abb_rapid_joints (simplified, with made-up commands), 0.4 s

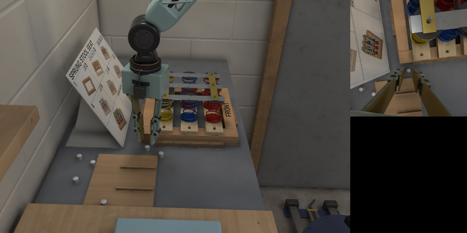R joints 16 51 89 0 40 106, 870 -239 910, 0 0 -100, -85 53 0, 30. Torso joints 171. Base. Camera 1049 648 1575, -24 -80 -55, -96 28 2
MoveAbsJ [15.9,50.7,88.6,0.0,40.5,106.5], v10, fine, tool0;
g_MoveTo 29.7;
Set_torso [171.3];
Set_base [0.0,0.0,0.0];

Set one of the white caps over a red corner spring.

MoveAbsJ [15.9,51.8,88.8,0.0,39.1,106.4], v40, fine, tool0;
Set_base [0.0,-0.1,0.0];
